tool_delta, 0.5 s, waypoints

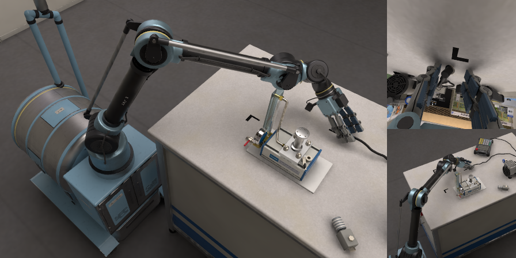R 548 868 688, 57 61 -55, 69 0 72, 51. Camera 899, 0 78 63, 100 0 0

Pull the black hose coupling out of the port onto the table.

R498500487500500500500
